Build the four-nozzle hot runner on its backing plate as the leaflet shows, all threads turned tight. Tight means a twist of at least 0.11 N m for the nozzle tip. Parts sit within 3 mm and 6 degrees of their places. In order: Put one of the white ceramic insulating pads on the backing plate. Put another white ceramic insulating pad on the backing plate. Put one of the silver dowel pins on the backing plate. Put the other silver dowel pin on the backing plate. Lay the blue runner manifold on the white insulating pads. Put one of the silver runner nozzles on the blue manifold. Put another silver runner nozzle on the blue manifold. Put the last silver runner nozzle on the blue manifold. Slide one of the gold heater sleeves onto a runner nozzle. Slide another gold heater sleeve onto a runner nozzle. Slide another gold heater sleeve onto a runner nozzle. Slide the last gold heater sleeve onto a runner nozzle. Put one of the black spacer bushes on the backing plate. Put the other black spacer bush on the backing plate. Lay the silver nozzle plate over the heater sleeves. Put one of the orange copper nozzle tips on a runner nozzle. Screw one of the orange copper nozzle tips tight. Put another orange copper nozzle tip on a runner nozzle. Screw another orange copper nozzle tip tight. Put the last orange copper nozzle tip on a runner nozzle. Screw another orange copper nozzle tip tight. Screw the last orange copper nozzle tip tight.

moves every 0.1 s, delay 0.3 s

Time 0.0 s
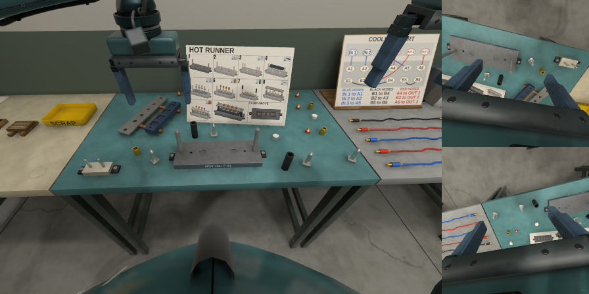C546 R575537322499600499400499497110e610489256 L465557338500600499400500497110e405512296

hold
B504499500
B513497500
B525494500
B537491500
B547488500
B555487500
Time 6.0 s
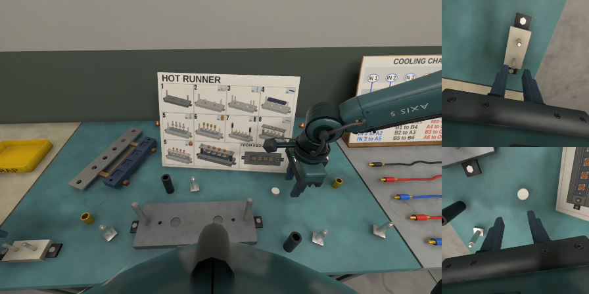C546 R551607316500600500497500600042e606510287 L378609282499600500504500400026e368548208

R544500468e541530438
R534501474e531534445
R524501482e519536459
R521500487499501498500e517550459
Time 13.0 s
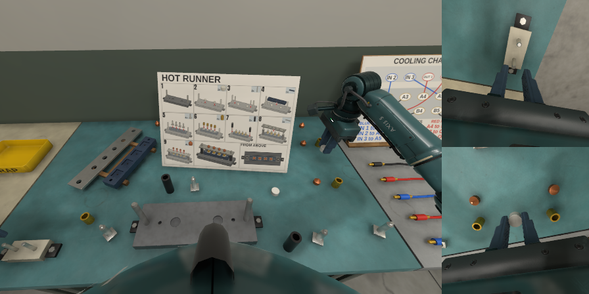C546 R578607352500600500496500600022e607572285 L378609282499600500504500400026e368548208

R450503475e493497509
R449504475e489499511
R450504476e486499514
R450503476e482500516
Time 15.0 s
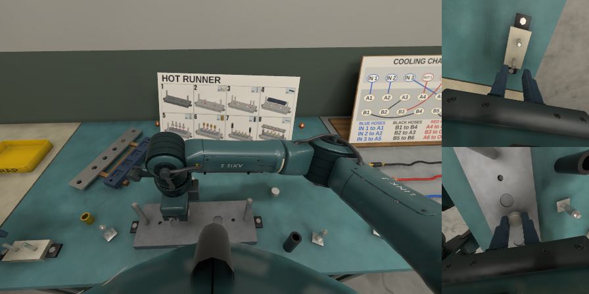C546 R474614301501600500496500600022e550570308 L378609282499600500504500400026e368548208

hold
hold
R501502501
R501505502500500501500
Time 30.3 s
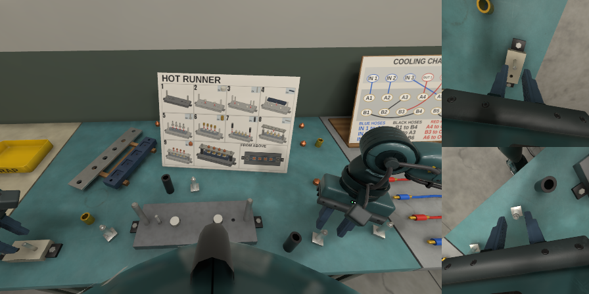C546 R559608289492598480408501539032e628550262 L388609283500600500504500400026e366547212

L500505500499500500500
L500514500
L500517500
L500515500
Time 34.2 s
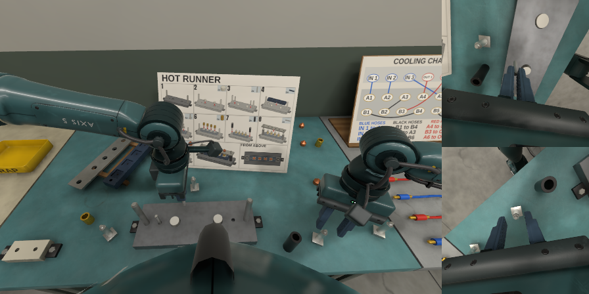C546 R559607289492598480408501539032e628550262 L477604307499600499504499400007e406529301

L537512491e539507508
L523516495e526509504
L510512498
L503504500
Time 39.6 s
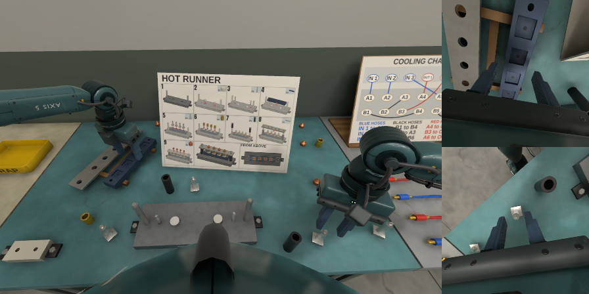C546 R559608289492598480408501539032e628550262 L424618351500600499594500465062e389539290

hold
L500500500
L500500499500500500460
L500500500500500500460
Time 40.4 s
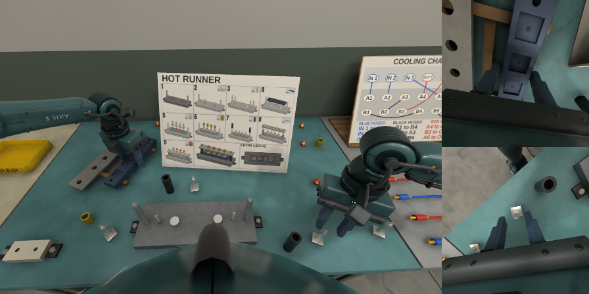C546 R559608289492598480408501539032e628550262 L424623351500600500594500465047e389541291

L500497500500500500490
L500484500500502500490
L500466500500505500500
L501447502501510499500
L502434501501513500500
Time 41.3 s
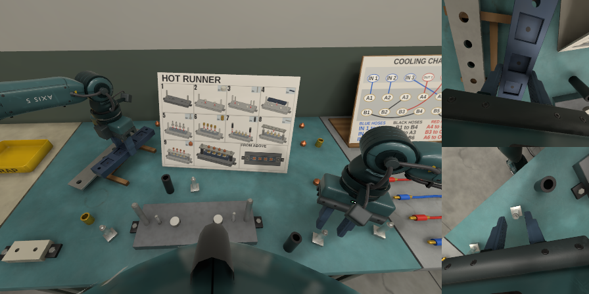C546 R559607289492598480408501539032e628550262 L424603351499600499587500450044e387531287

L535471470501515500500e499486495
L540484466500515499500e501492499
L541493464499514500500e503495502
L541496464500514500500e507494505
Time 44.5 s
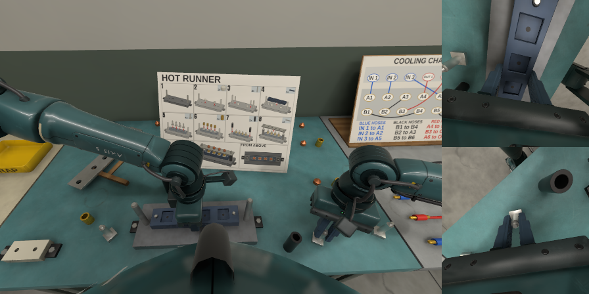C546 R559618289493598481408501539013e627554262 L482618299500600499504499400044e412536305

L500496500
hold
hold
hold
hold
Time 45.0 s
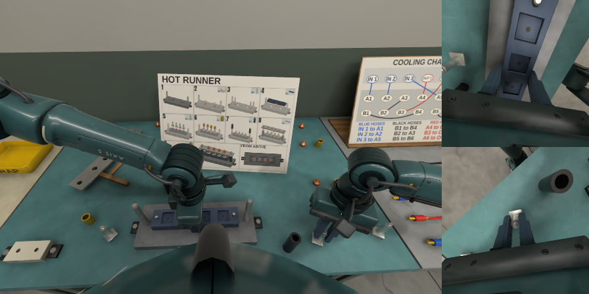C546 R559619289493598481408501539013e627554262 L482619299500600499504499400044e412537305

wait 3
L500495499500500500510
L500500499500500500509
hold
hold
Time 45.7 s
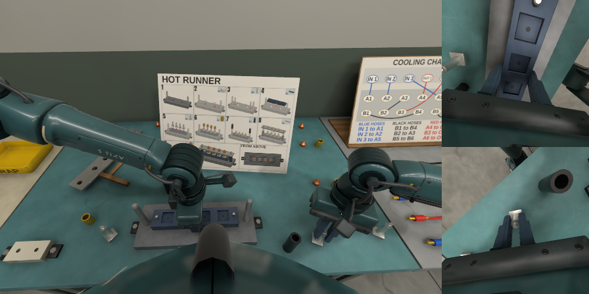C546 R559619289493598481408501539013e627554262 L483618300501600500504500400048e412536305

hold
R500490500500502500500 L500491500
R499475501500506500500 L500476500500501500479
R498461501500511500500 L495463499500504500500
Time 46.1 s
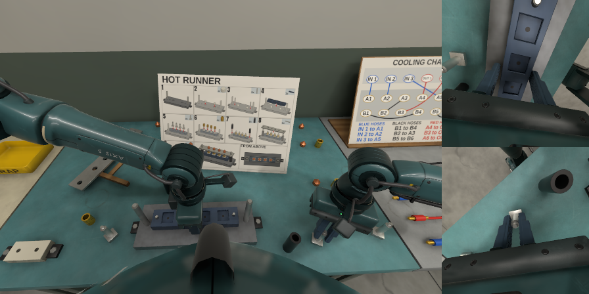C546 R559619289493598481408501539013e627554262 L482619299500600499504499400053e412537305

R494452500500515500500 L488456498500509500500
R483453499500518500500 L477458497500512500500
R469461499500519500500 L466464496500512500500
R457476499500519500500 L457474495500512500500
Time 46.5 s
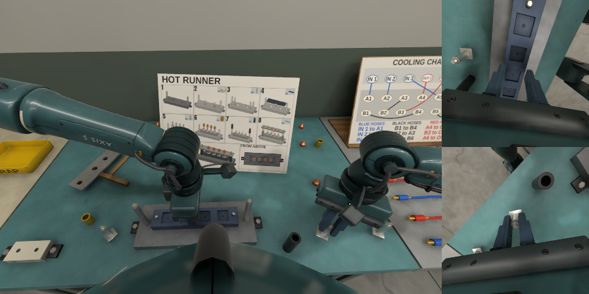C546 R558604290490598482415501553013e628550261 L480604299501600500497500400032e407529302

R450491498500519500500e472511549 L453483494500513501500e454494463
R447501498499519500500e465513550 L451488493499513501500e456499457
R446505498500519501500 L450490494499512501500e456504452
R446506500500519501500 L449492494500512500500
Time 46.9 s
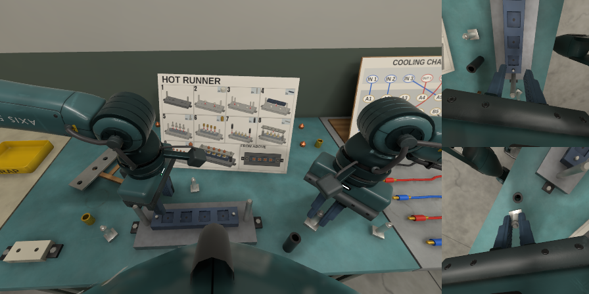C546 R541593289486598486433501574013e620552277 L463592297501600500478500402032e389524288

R447506503500519501500 L448495493500512501500
R448506507500519500500 L452507494500512501500
R448507511500520500500 L459523495500513501500
R450507517500519501500 L471535497500512501500
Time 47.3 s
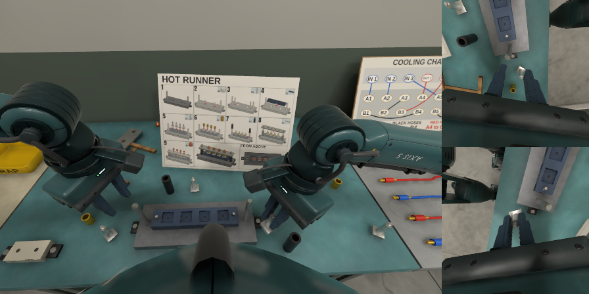C546 R518596289483598491456501590013e601558297 L441589294501600500461500408032e371528265

R453507521500519501500 L485540499500511501500
R462510520500517500500 L494536500500509500500
R472512516501513500500 L498526500500507500500
R484510510501508501500 L500514500
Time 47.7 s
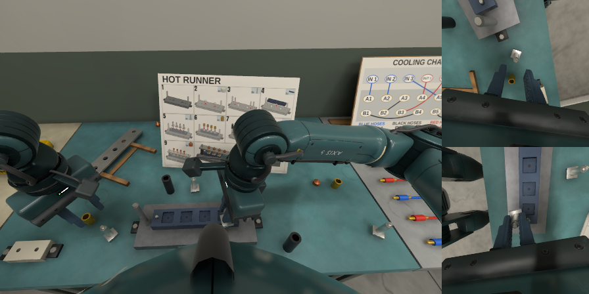C546 R497599296482598496483501599013e579562307 L428602293500600500445500416032e366536252

hold
R500501501
hold
hold
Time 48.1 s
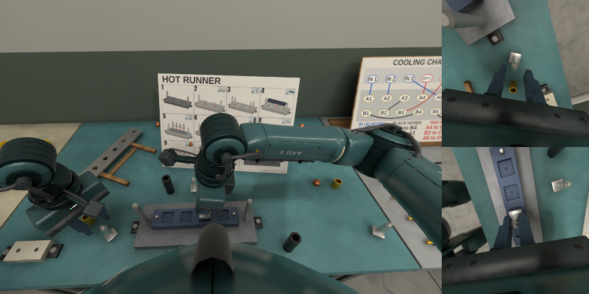C546 R488603300481598499497500600013e572564308 L427609293500600499440499420032e366538253

R500501500 L500508500
R500504499 L500520500e503500506
R499506499 L500525500
R499506500 L500522500500500500468
R500505500 L500515499
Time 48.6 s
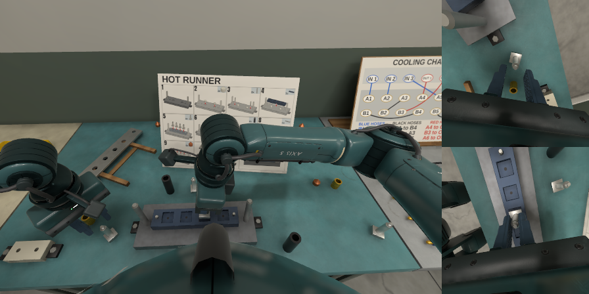C546 R488603301481598499497500600013e572564308 L427611293500600500440500420032e366538253

R500505500 L500506500
R500504500
hold
hold
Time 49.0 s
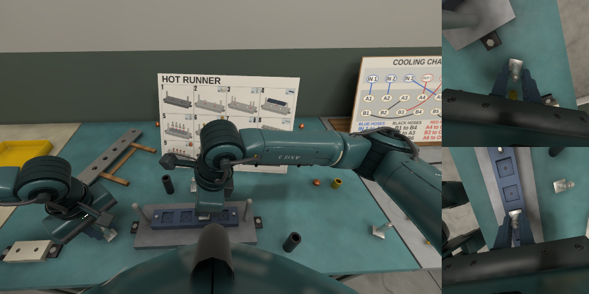C546 R488606300481598499497500600013e572566307 L427620293500600499440499420015e367540256

R500501500500500500510
hold
hold
hold
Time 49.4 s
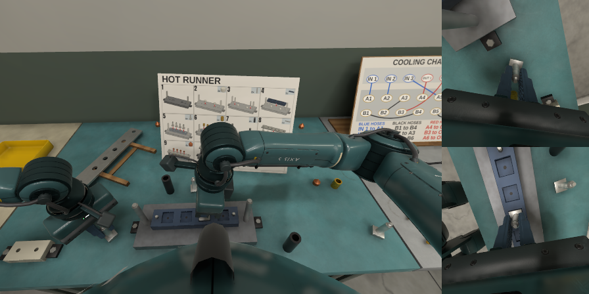C546 R488607300481598499496500600015e572566307 L427620293500600499440499420013e367540256

R500496500
R500483500
R503470500500501500509 L501497501
R514465500500503499500 L504486504500497500500
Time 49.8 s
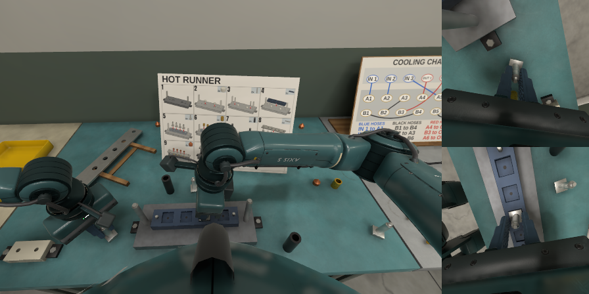C546 R488606300481598499497500600023e572566307 L427620293500600499440499420013e367540256

R528468499500505498500 L510475509500494500500
R542481498500506498500 L519470518500490500500
R550494498500506497500 L526471526500487500500
R552503498499506497500 L531472529500486500500
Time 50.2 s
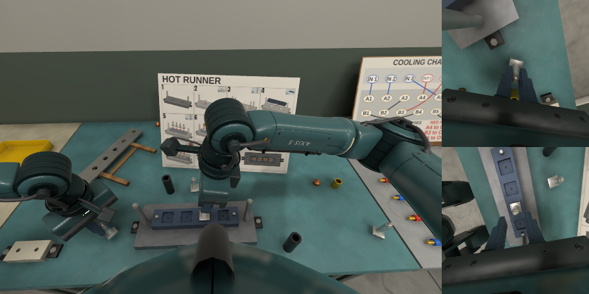C546 R494593300482598500501500600032e576559309 L429614295500600499444500417013e368538258

R552506498499506497500 L533473527500485500500
R552507498499506497500 L535472520500485500500e524482535
R552506498500507497500 L537472510500485500500e526480531
R552506497500507497500 L538475495501485500500
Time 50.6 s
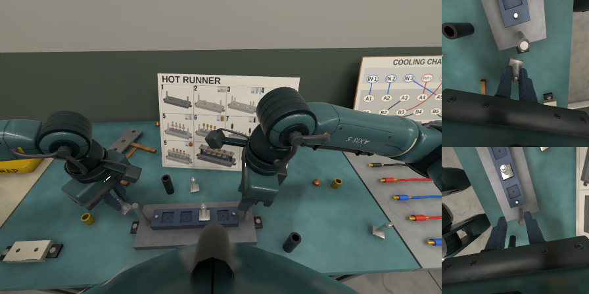C546 R516592299486599501510500599032e597557300 L442602306500600499462499407013e376532274

R552506498500506497500 L536482482501485500500
R552507498499506497500 L531501477500485500500
R552507498499507497500 L524520479500486499500
R553506498499507497500 L514530486500488499500
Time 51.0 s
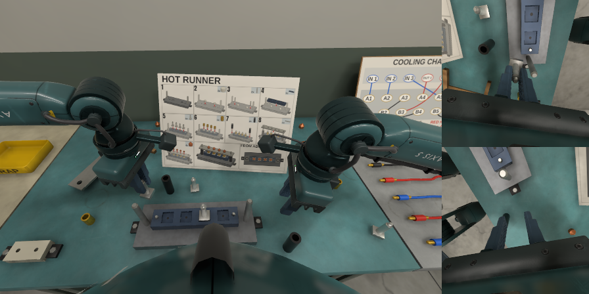C546 R539595298490599502520500598032e617554281 L458592305500600500484500401013e386525286

R553506497499506497500 L505528494500490500500
R552506497499506497500 L501516498
R552506498499507497500
R552506498499507498500 L500500500
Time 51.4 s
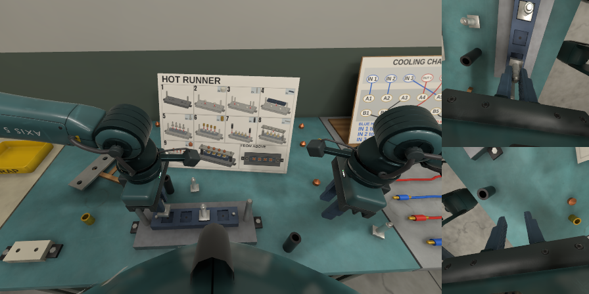C546 R562598297493600501530501596032e630547257 L465602299500600500502500400013e392529292

R552508497499506498500
R551510497499506497500
R546514497499506497500
R534518498499505498500
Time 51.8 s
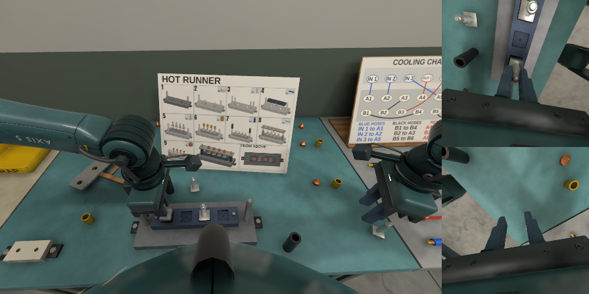C546 R581600296495600500538501592032e633539242 L465603299500600500503500400013e393530293

R521519499499504498500
R510512500
hold
hold
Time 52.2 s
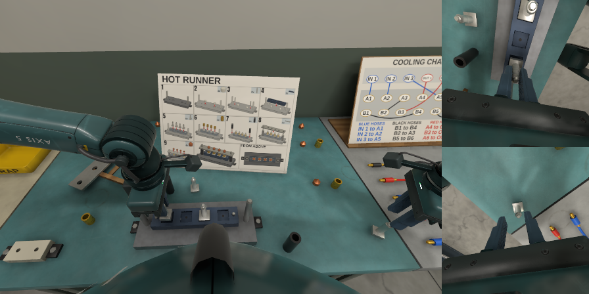C546 R599608295499600499546502589032e632532231 L465603299500600500503500400013e393530293

hold
hold
R500512499501501500500 L500502500500499500500
R501524499501503500500 L500505500
R501526499 L501506501
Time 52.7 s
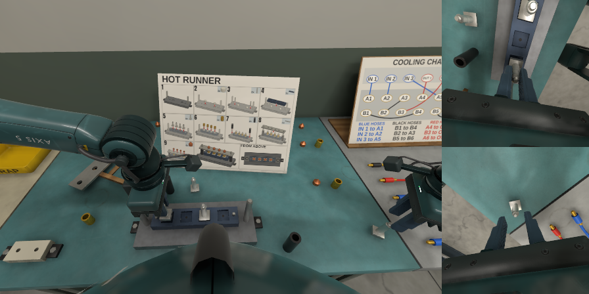C546 R600609295499600499547501588032e632532231 L465603299500600500503500400013e393530293

R500521500500500500468 L501506501
R500511500500500500500 L500506500e500500501
R500503500 L499505499
L500503500
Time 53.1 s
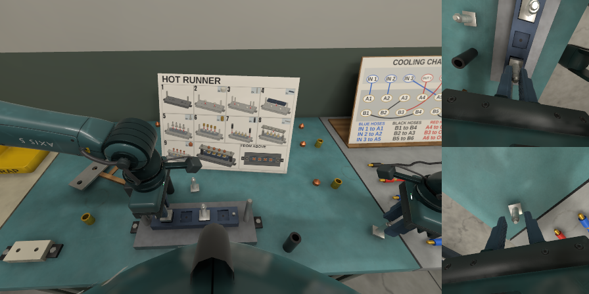C546 R600618294499600499549501587032e633534234 L465605299500600500504500400013e393531293

hold
hold
L500500500
hold
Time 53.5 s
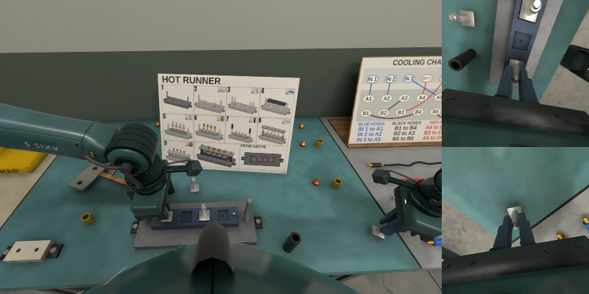C546 R601620295500600500549501587013e633534234 L465607299500600500504500400013e393531294

hold
L500500500500500500510
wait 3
R495494501500499500500 L500492500
R487484503500498500500 L500478500
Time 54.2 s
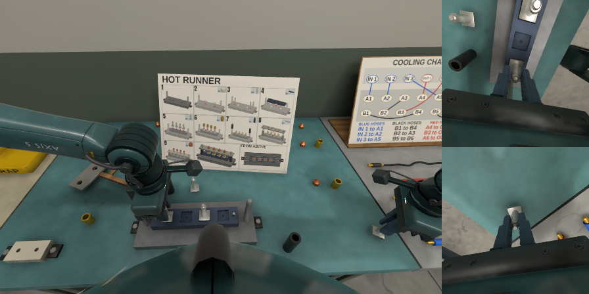C546 R601620294500600500549501587013e633534234 L465607299500600500504500400023e393531294

R475479507500497500500 L493467500
R462481511500495500500 L480463501
R453485513500493500500 L466469502
R450489513500493500500 L455483502
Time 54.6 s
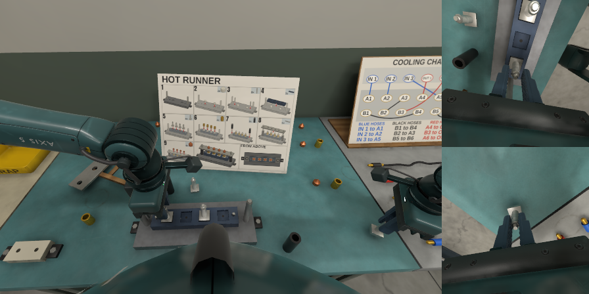C546 R597615295500600499547501588013e633535236 L465601299500600500504500400023e391527291

R450491513500493500500e491525547 L449494501e464506453
R450492514500493500500 L447499502e467510450
R450491514501493500500 L447501503e472514450
R449492513500493501500 L447502503e478516452
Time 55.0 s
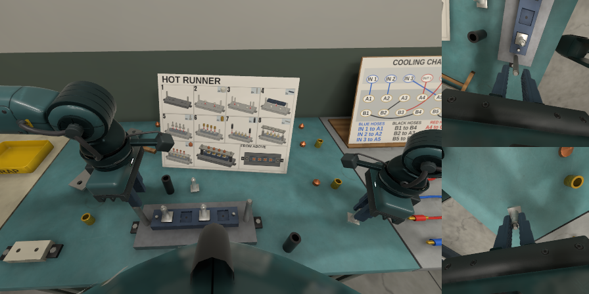C546 R579610300500600499539501592013e632544248 L452591300500600500504500400023e380526279

R450491513500493501500 L447503502e483516454
R450491513500493500500 L448504502e488515458
R450491513500493500500 L455506502
R449492513500493500500 L466509501
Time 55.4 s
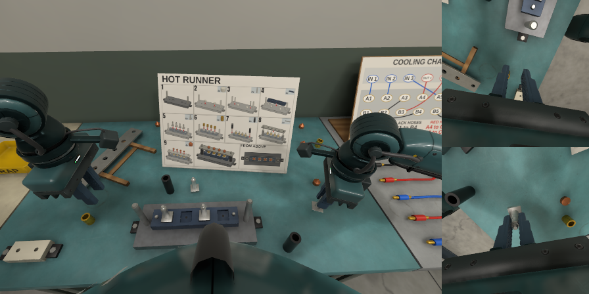C546 R555606307500600499528501596013e620555276 L426591301500600500504500400023e366533252

R450492511500493501500 L479509501
R449491509501493501500e454498535 L491504501
R450491503501492500500e456488532
R451491494500492500500e456488527 L500500500
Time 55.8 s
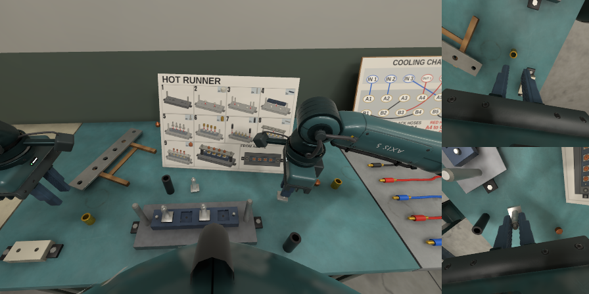C546 R533602312501600499517501599013e602559295 L408594301500600499504499400023e364538241

R455493483500493501500e459493520
R461497471500493501500e464488516
R471505469500494501500e473493510
R483514478500495500500e481505504
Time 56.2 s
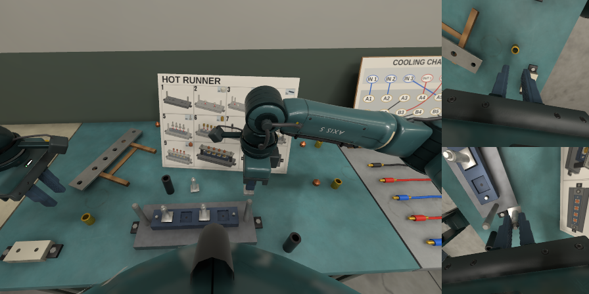C546 R512598312501600500506500600013e583556307 L407595301500600500504500400023e364538241

R491515488e491509501
R497508496e497504500
R500501499500499500500
hold
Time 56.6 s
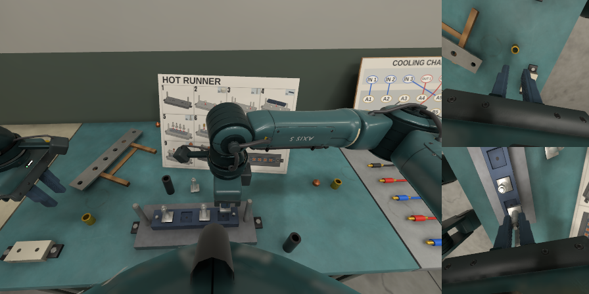C546 R501601302501600500498500600013e575555310 L407595301500600500504500400023e364538241

hold
R500503500
R500505500499500500500
R500506500
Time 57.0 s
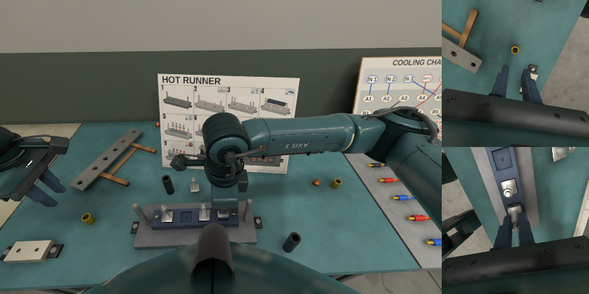C546 R500603301501600500497500600013e574556310 L407595301500600500504500400023e364538241

R500506500
R500506500
R500505500
R500503500
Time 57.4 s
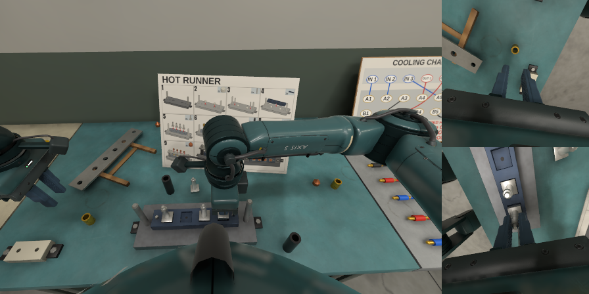C546 R500605301501600499497501600013e574557310 L407595301500600500504500400023e364538241

hold
hold
R500501500500500500510
hold
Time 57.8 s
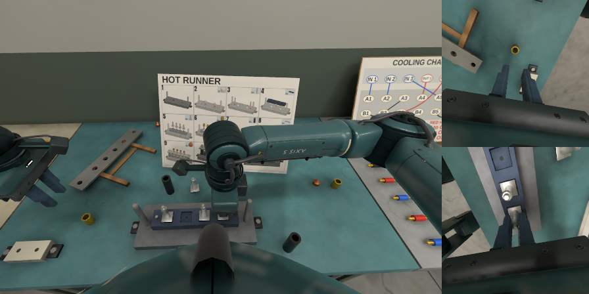C546 R500607301501600499497501600013e574558309 L407595301500600500504500400023e364538241

hold
hold
R500492500 L507497503500500500509
R500477500 L520493507500499500500
R507467503500500500517 L532495512500498500500
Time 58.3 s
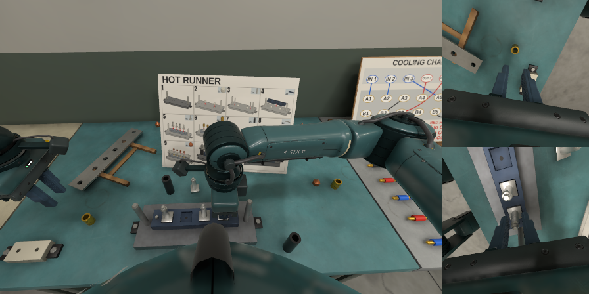C546 R500607301501600499497501600023e574558309 L407595301500600500504500400023e364538241

R519464507 L541502515
R531472511 L545507516500498500500e516485548
R542486514 L547509517500498500500
R548498516 L546509517500498500500
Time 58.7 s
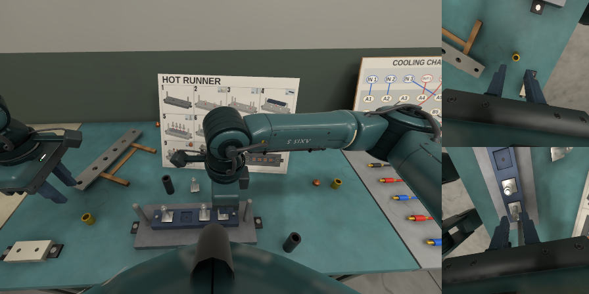C546 R503597302501600499497501600030e577551310 L417593305500600500506500400032e367534254

R549504517 L547510517500498499500
R549506517 L546511517501498499500
R549506517 L546511517501498499500
R549506517 L546510517500498500500
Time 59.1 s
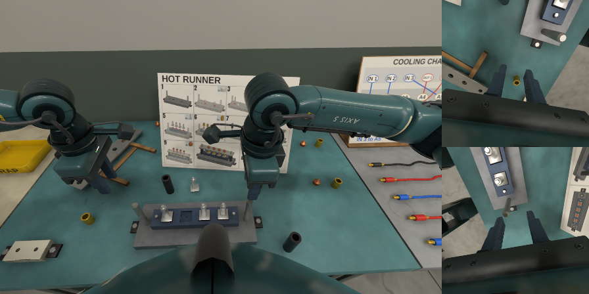C546 R518591307501600499497501600040e592549304 L435596312499600499508499400032e374529270

R549506517 L546510517500498500500e539499536
R549506517 L545511517500498499500
R549506516 L544513516500498499500
R548506516 L538514514501498500500
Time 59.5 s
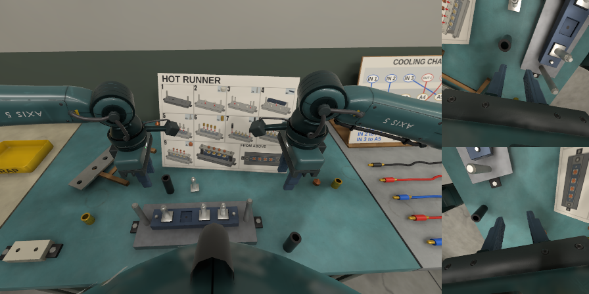C546 R542594315500600499497501600040e613549287 L458601320499600499512499401032e393529293

R548506517501499500500 L528514510
R548508516 L517511506
R547511515 L506505502500499499500
R543519514500500499500
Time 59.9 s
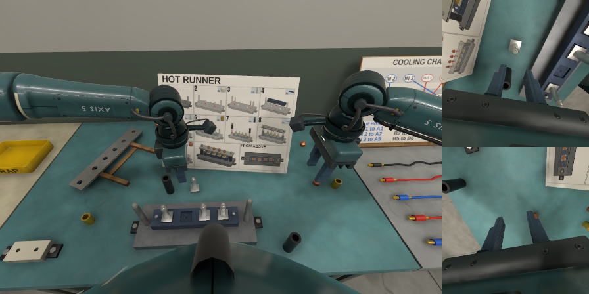C546 R563596322500600499497501600040e622548274 L475607326499600499515499401032e408533303

R536530512e505501489
R525535509e502502495 L500500500
R514535505
R505526501 L500500500
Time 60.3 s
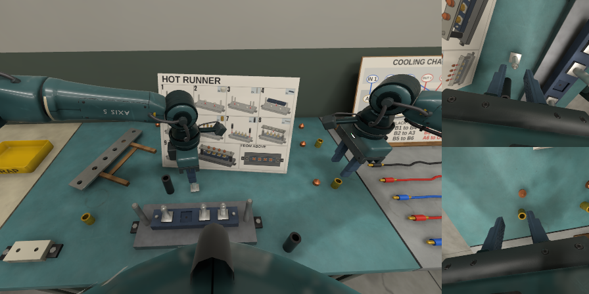C546 R581602328499600499496501600040e626547268 L478609327500600499516499401032e410534304

R501512500
hold
hold
L500512501
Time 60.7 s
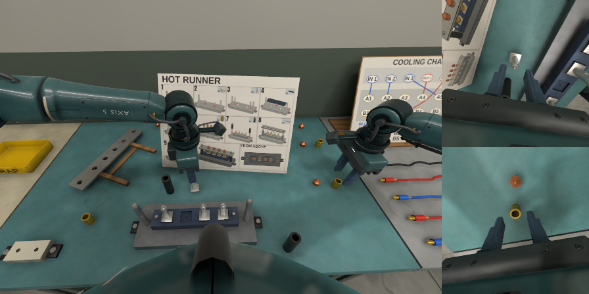C546 R588616330500600499496501600040e626549267 L478609327500600499516499401032e410534304

L500524501
L499527500
L500520500
R500500500 L500511500
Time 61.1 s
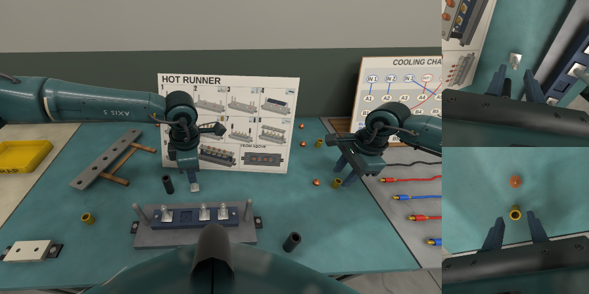C546 R588616330500600499496501600040e626550267 L478613327500600499516499401032e410537304

hold
hold
L500499500500501500468
hold
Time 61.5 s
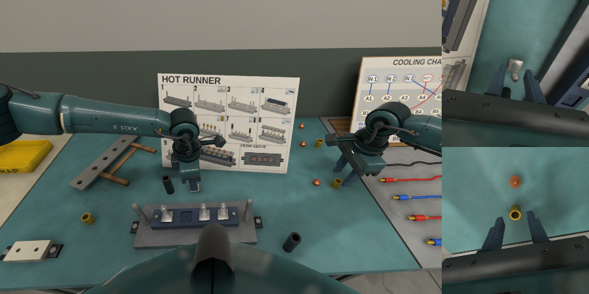C546 R588616330500600499496501600040e626549267 L478620327500600499516499401032e411540304

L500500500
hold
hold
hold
